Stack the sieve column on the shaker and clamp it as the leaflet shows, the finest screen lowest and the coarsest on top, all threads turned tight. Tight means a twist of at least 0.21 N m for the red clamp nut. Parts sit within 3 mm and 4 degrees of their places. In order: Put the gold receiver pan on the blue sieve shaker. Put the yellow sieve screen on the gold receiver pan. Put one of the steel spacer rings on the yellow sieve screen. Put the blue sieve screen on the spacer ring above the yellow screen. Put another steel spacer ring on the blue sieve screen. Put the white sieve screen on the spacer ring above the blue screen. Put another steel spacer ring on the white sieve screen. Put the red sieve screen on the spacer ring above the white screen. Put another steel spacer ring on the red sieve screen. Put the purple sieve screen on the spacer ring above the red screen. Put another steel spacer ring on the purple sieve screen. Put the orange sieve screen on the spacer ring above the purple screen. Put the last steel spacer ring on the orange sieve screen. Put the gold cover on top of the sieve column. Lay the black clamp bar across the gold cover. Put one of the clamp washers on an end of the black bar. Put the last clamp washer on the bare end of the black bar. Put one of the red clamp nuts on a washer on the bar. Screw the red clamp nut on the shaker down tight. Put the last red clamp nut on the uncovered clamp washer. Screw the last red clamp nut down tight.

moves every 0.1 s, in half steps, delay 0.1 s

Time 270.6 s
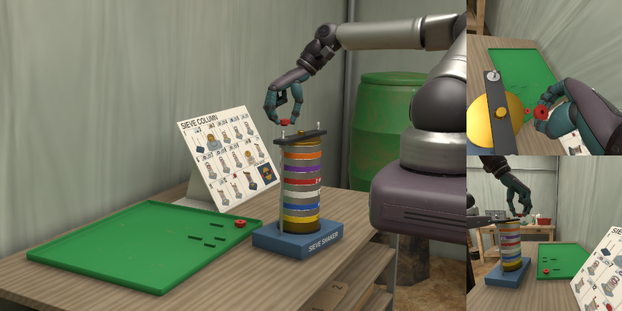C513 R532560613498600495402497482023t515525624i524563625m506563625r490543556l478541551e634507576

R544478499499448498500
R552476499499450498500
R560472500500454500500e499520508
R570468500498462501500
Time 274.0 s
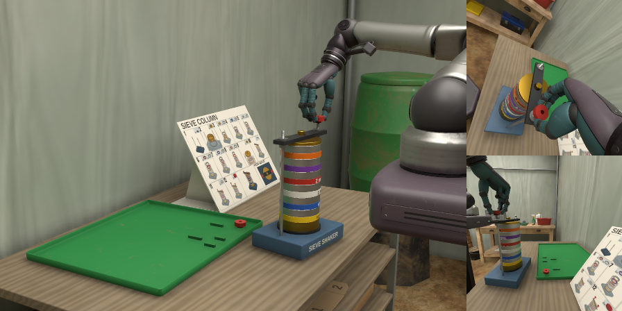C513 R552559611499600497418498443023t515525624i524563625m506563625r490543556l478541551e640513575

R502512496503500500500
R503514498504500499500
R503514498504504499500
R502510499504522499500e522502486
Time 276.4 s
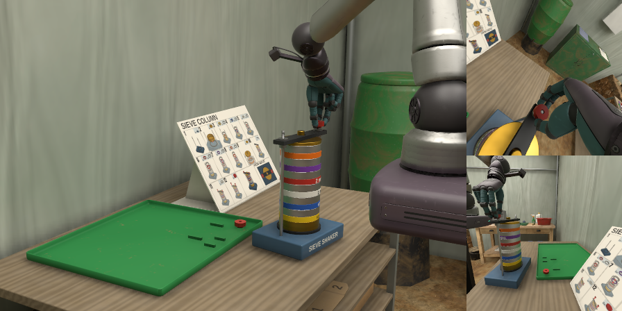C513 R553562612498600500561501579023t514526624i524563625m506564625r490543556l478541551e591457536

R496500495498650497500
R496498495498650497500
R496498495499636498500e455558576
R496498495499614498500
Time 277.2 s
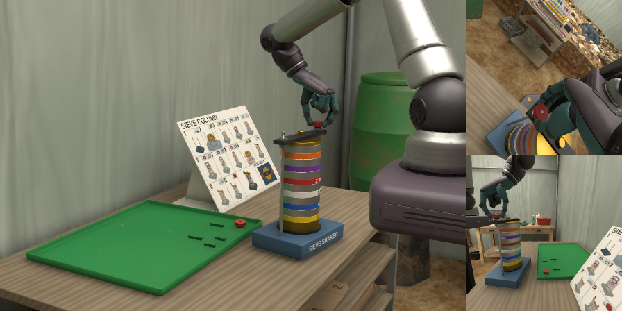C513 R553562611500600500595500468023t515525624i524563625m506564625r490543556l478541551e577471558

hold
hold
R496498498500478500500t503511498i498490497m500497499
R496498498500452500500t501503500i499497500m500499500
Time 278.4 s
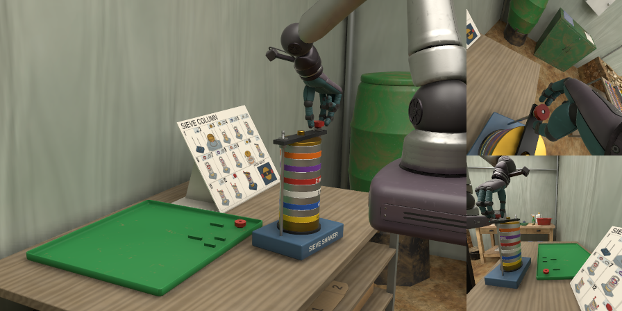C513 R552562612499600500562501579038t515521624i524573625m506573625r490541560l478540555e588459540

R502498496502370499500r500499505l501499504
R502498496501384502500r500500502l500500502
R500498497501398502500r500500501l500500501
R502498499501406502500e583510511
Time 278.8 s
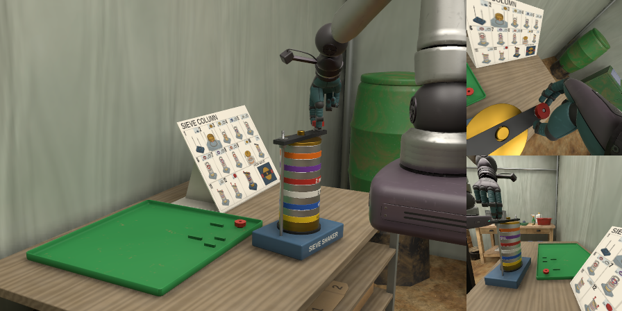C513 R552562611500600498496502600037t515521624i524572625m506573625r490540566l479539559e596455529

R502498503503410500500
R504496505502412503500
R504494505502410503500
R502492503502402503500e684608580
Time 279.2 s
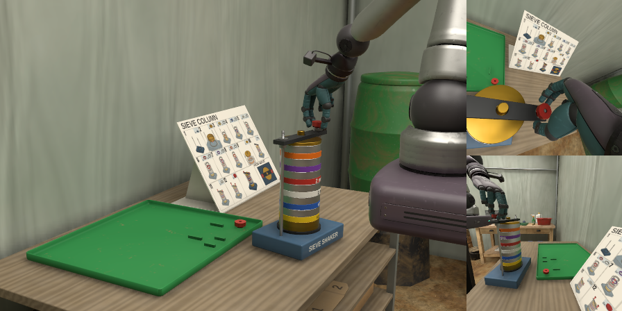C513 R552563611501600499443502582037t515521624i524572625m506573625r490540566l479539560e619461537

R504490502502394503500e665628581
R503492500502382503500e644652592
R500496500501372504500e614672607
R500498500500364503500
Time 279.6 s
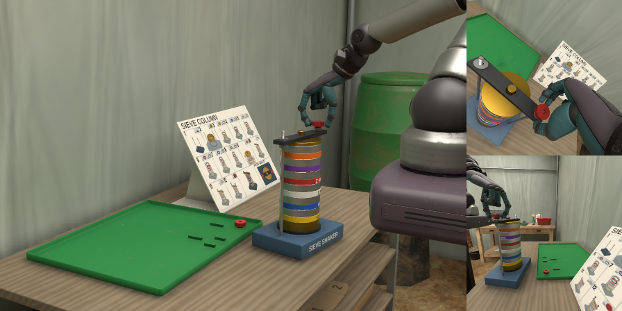C513 R552562611501600500406501535037t515521624i524572625m506573625r490540566l479539560e643482551

R500500500500360503500t500503500i500497500m500497500
R500500497501372502500t500505500i500496500m500495500
R499502496501394502500i500496500e465590583
R499502496500428500500t500504500i500496500m500495500
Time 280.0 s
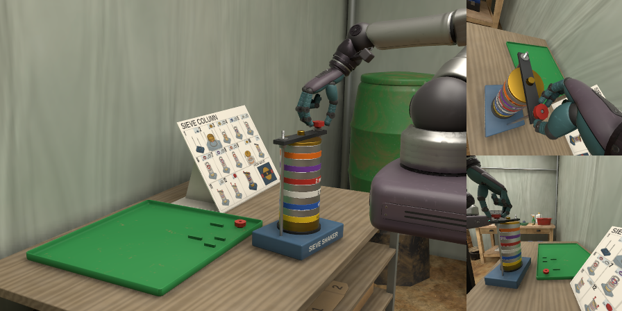C513 R553562612499600500406500466029t515525624i524569625m506569625r490540566l479539560e645504567

Rt500499500i500496500m500495500
Ri500496500m500495500
Ri500496500m500501500
R499500498499516498500i500495500m500501500
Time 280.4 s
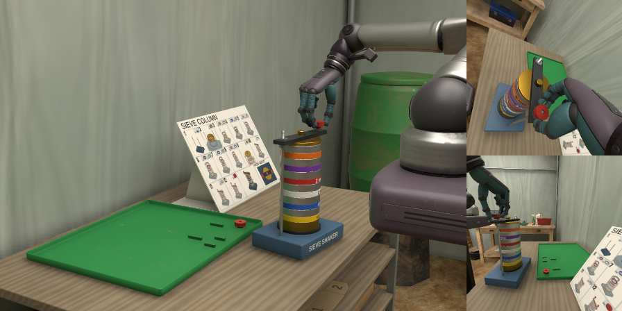C513 R552562611499600500413499451027t516523625i524564625m506565625r490540566l479539560e642507571

R502500499500542500500t499504500i499500500m500498500
R502500499500578500500t500510498i499497499m500494498r500500498l500500499
R500500497502608499500t501512497i499496498m500494498r500500497l501500497e535412414
R500498497500628500500i499494498
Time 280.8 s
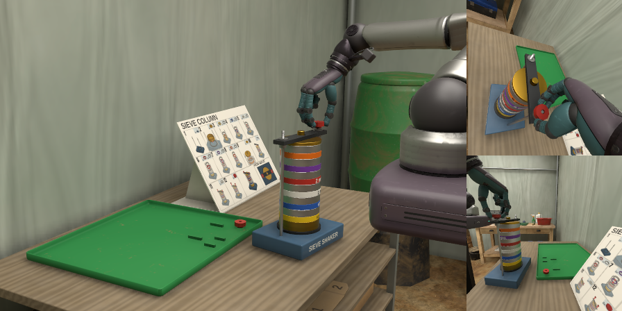C513 R552562611500600500403500474024t515525624i524564625m506565625r490540565l478539559e644504567

R500498497500636500500t502512497i499493498m499493497r500500497l501501497
R500498497501634502500t502514497m499492497r500500497
R499500496501628502500t502516496i498492498m500491497r500500497l500500498
R502500496501618502500m500491497r500500497l500500498
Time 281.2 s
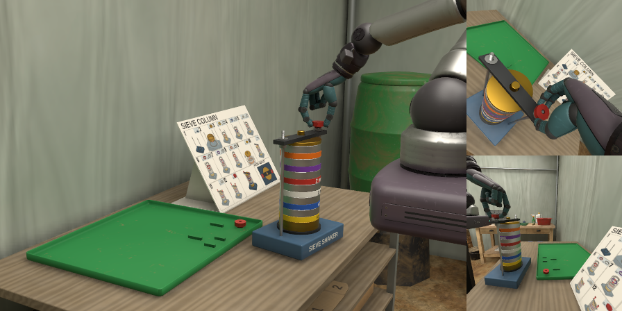C513 R552562611501600499410501545023t515526624i524564625m506565625r490540561l479540555e642482551

R502498496503600500500l500500498
R502498496503584500500r500501497l500501498
R502498496503572500500t504516496l500501498e351440431
R502498496501568502500
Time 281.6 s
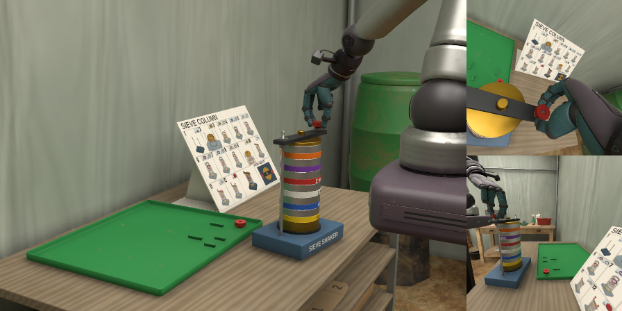C513 R552562611500600499446501584023t514526624i523564625m506565625r491541558l479540553e615459535

R502498496500568500500r499501499l500501499
R502496496500572500500
R502496496502574499500
R500496497502576499500t503515496i499491497r500502499e449500495
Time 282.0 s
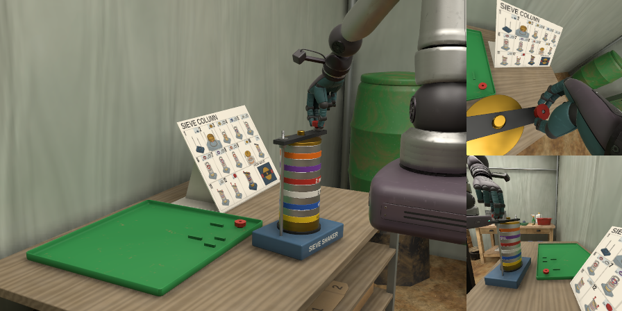C513 R552562612499600499481501598023t515527624i523564625m506565625r490542556l478541551e597454527

R500498497502592499500
R500498497502614499500
R500498497500632497500
R500498497500642497500e437532577
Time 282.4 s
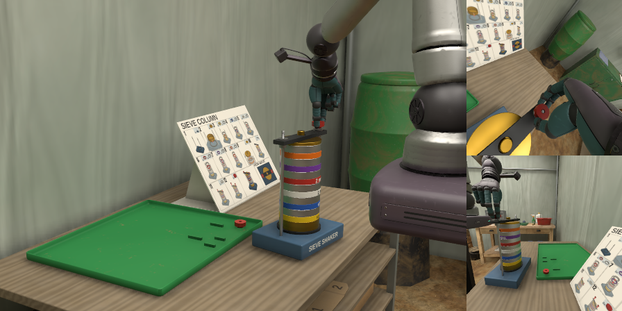C513 R552562612499600499533501595023t516527624i524564625m506565625r490543556l478541551e589454528

R499498496500646497500
R499498496500648497500
R499498496499648498500
R499496496498646497500e446560585
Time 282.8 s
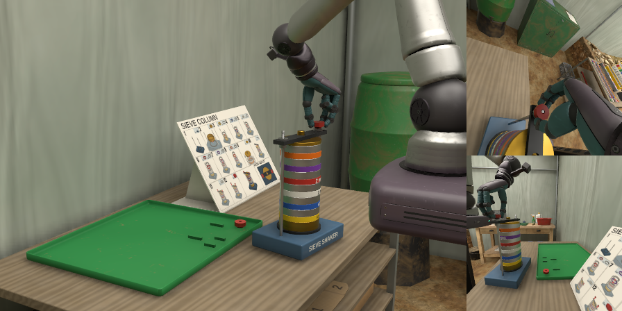C513 R553562612499600501594501534023t516526624i524564625m506565625r490543556l478541551e576462543

R498496494498628497500
R499496496497604500500
R499496496497570500500
Rt501513497i499493498m500492497
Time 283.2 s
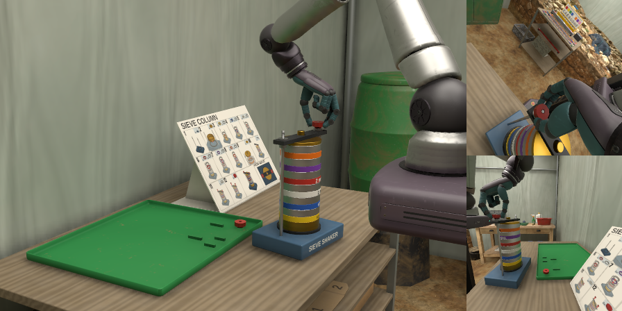C513 R553562612500600500597500477023t516526624i524564625m506565625r490543556l478541551e571468551

R498498497500498500500t500505499i499497499m500497499
R499498496500464500500t500499500i500501500m500501500
R499498496500426500500t500497500i500503500m500503500e518470464
R500498497500394500500t499495500i500504500m500504500
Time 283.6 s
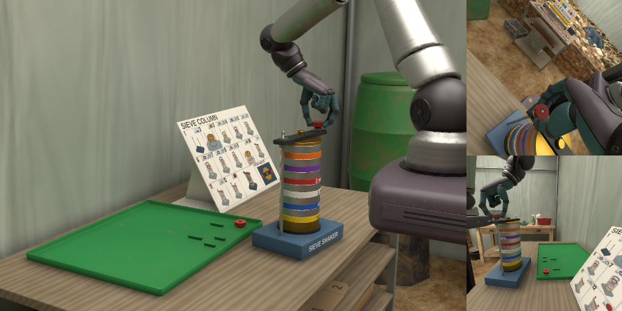C513 R552562612500600500598500478026t517525624i524566625m506566626r490543556l478541551e571469553

R500498497500372500500t499495500i500506500m500507500r500498504l500499502
R500498497502362499500t499498500m500505500r500499503l501498505
R500496497502358499500m500502500r500498507l500499504e562450416
R500498497502356499500
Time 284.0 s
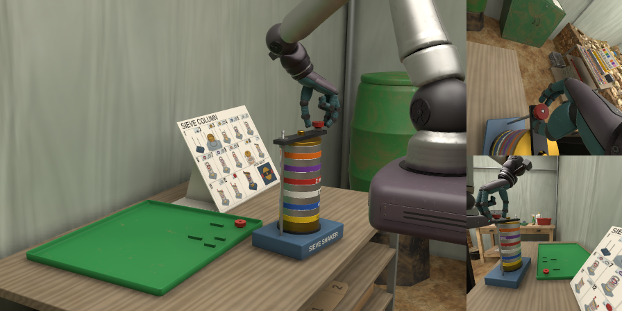C513 R552562612500600500585501552037t516521624i524572625m506573626r490541560l478540555e578460540

R500498497500354500500r500500504l500500502
R502498496500356500500r500500502
R502498496503370500500r500500502l500500502
R502498496503390500500
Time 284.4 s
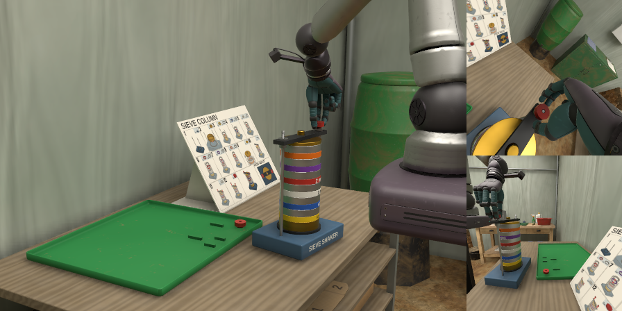C513 R552562611500600498532501595037t515521624i524573625m506572626r490541564l478540557e586455531

R502498496501406502500l501500502
R502498499501414502500l501500501e558498501
R504498502501420502500
R504498502503424500500l500499501e588514531
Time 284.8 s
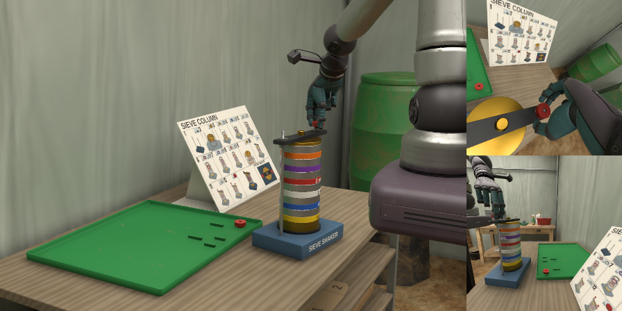C513 R552562611500600498479502598037t515521624i524573625m506572626r490541565l479540559e594454526

R502498503503428500500e601522539
R501498502501424502500e620536550
R501498502501412502500
R501494502501400504500
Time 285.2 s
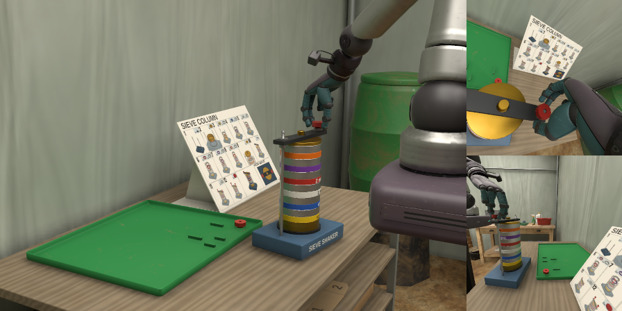C513 R552563611501600499437502578037t515521624i524573625m506572626r490541566l478539560e614459535

R504492502501386504500
R504492502502372503500
R504494502502362503500
R503498500502358503500t500502500i500497500m500497500
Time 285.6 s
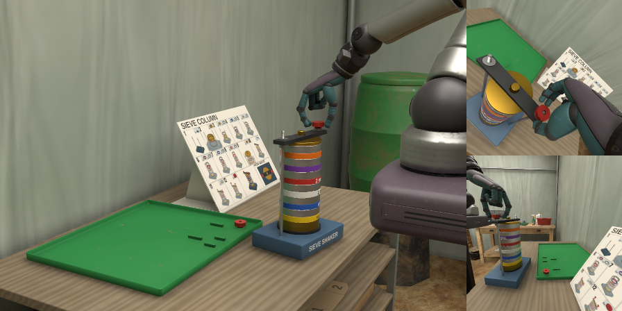C513 R552562611501600500403501522037t515521624i524573625m506572626r490541566l478539560e640480552

R503500500500372503500t500505500i500495500m500494500
R502502499498394501500i500495500
R500502497500426500500t499504500i500495500m500494500
R499502496t499504500i500495500m500499499
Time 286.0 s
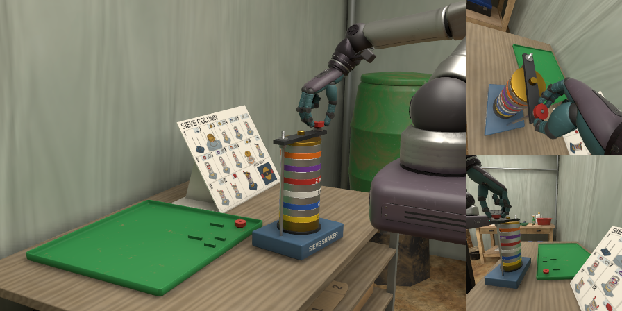C513 R552562612499600500406499466027t516525624i524568625m506567626r490541566l478539560e642496564

Rt499499500i500495500
Ri499494500
Rt500506499i499498499m500496499
Rt501514497i499496498m500493498r500500498l501500498
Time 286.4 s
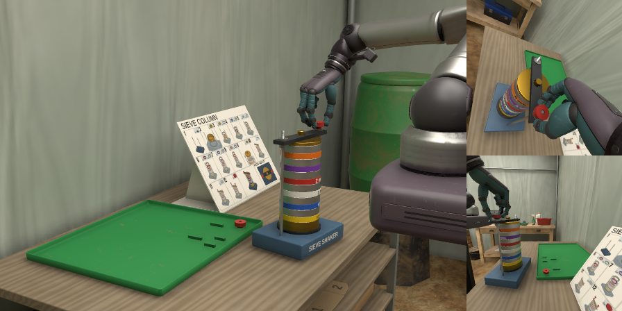C513 R552562611499600500411499455026t515524625i524564626m506567625r490541566l478539560e640499568

Rt501517496i499494498m500492498r500500497
Rt501514496i499494498m500494498l501501497
R499500498r500500497
Rt500513497m499493498r500500497l501500497
Rr500500497l500500498
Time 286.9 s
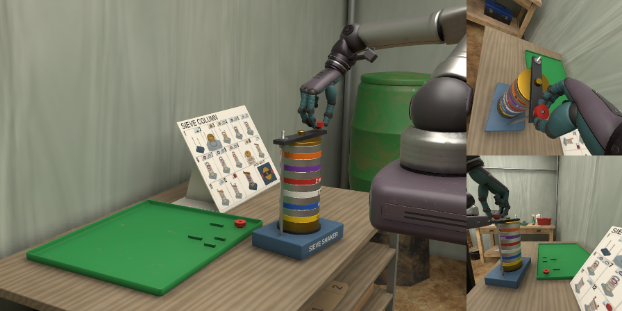C513 R553562611500600500411500455023t516527624i524564625m507565625r490541562l479540557e640499568

R497500500t500514497r500500497l500500498
R497502500t501516495i499493498m500492497l500500498
Rt501518495i499492498r500501497l500501498
Rl500501498
hold
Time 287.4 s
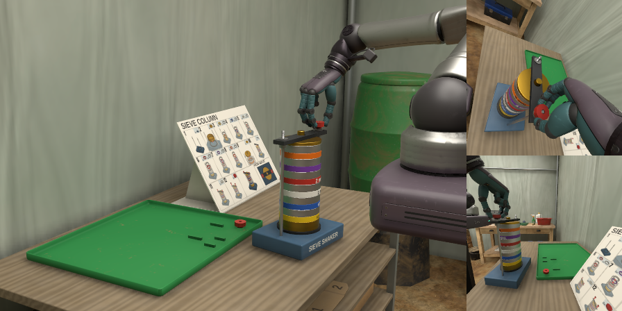C513 R552562611500600500411500455023t516527624i524564625m506565625r490541557l479541552e640499568

Rt500517495r499501499l500501499
hold
R499500498500506500500
R499500498500526500500
R499500498500554500500
R497500500500588500500
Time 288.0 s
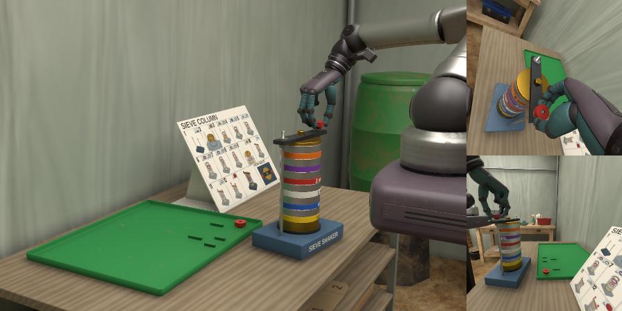C513 R552562611500600500408500461023t516526624i524563625m506565625r490542556l478541551e641497566

R497500500500616500500
R499500498500634500500
R499502498500638500500
R499502498500632500500
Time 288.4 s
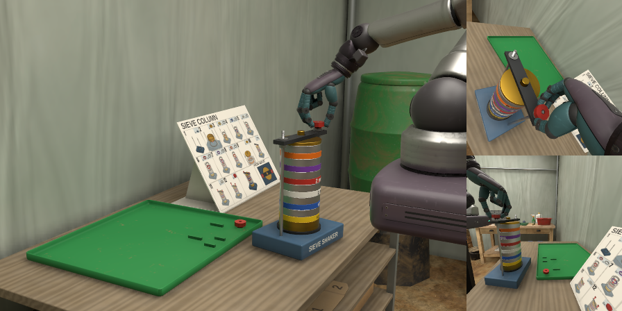C513 R552562611501600499401501512023t515526624i524563625m506565625r490542556l478541551e641484555

R499504498501624502500
R502502499503610500500e319390401
R502500499503594500500t504518495i499495498r500501499
R502500499503582500500e360450432
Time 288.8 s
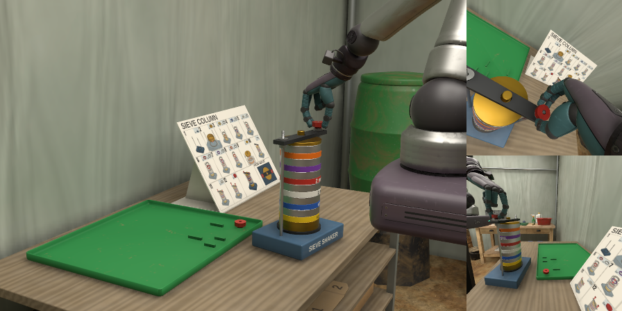C513 R552563611501600499436501577022t513527624i524562625m506565624r490542556l478541551e611458534

R502498499501574502500
R502498499501572502500e403482460
R500500497500574500500
R500500497502576499500
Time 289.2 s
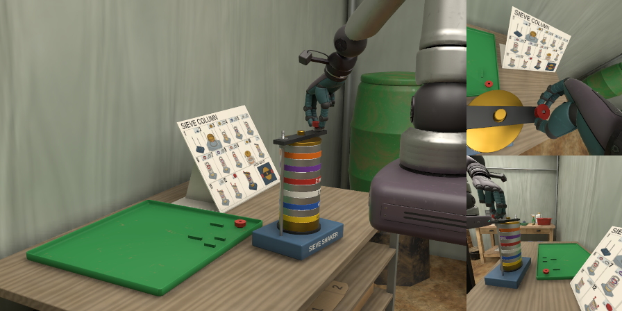C513 R552562611499600499473501596022t515527624i524564625m506566625r490543556l478541551e594454526

R502498499500578497500t503516496i498492498m499490497
R500500500500592497500e454508519
R500500500500614497500
R500500500500630497500
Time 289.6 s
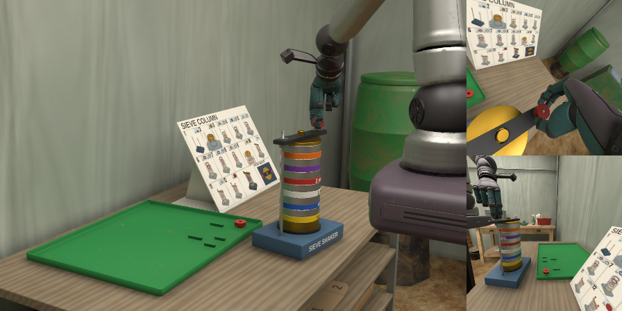C513 R552562611499600499518501598022t516528624i524565625m506566625r490543556l478541551e586454527

R500500497500640497500
R500500497500644497500
R499500496498644497500
R499500496498644497500
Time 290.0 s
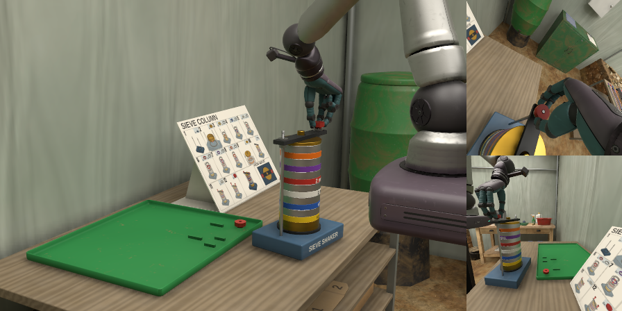C513 R552562612498600501581501559022t516527624i524564625m505565625r490543556l478541551e576460538

R499500496498642497500
R498500494499626498500
R498500494497604500500e471546559
R498500494497568500500
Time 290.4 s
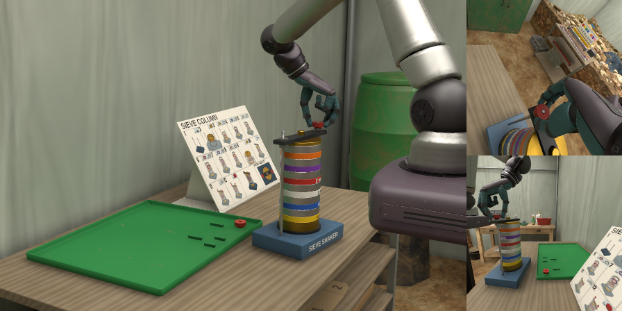C513 R552562612500600501600500496023t516527624i524564625m505565625r490543556l478541551e568466547

Rt500514496i499493498m500492497
R498500497500498500500t500506499i500497499m500497499
R498500497500464500500t500499500i500501500m500501500
R499500496500426500500t500497500i500503500m500503500
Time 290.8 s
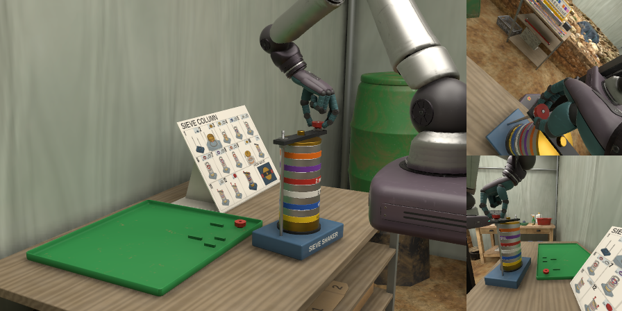C513 R552562612500600500595500468023t517527624i524565625m506566625r490543556l478541551e566470552

R499500496500394500500t499495500i499504500m500504500
R500498497500374500500t498494500i499506500m500506500r500499504l500499502e545448434
R500498497500364500500t498497500m500504500l501498505
R500498497500362500500m501502500r500498507l500499504
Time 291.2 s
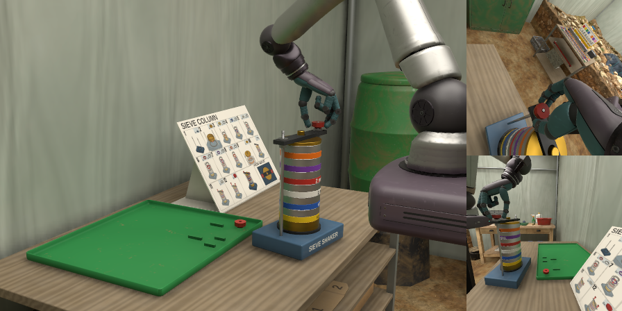C513 R552562612500600500597500524035t516521624i523572626m505572625r490542558l478541553e572462541

R500498497500360500500i501500500
R500498497502360499500i500499500r500499505l500500502
R500498497503360500500r500500502
R502498496503372500500r500500502
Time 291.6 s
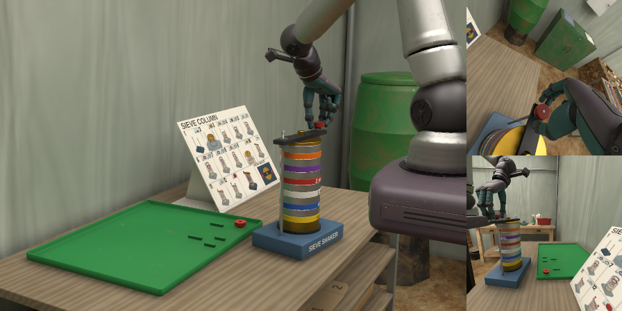C513 R552562612500600499554501584036t515521624i524572626m506573625r490540565l478540557e582455530

R502498496501388502500l501500502
R502498496501402502500
R502498499501412502500
R503496500503422500500l500499501
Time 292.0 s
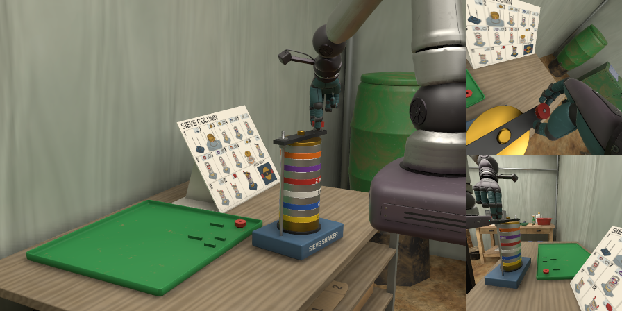C513 R552563611500600498495502600036t515521624i523572626m506573625r490540566l479540559e590454525

R504498502503428500500
R504498502503430500500
R502498503501426502500e616526548
R502496503501418502500
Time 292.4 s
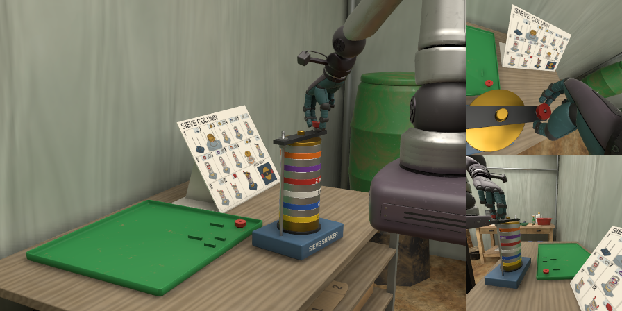C513 R552563611501600499460501592036t515521624i523572626m506573625r490540566l478539559e599454528

R501496502501410502500
R501494502502398503500
R503492500502382503500e666624599
R504492502501370504500e640644610
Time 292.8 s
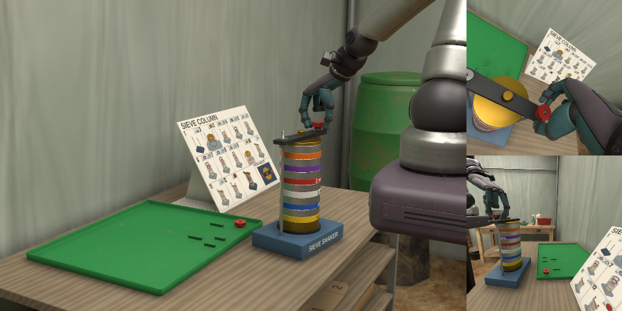C513 R552563611501600499423502563036t515521624i523572626m506573625r490540566l478539560e622463539

R504494502501364504500e594650617
R503498500500362503500
R502502499501360502500t500501500i500498500m500499500
R500502497500372500500t500505500i500494500m500495500
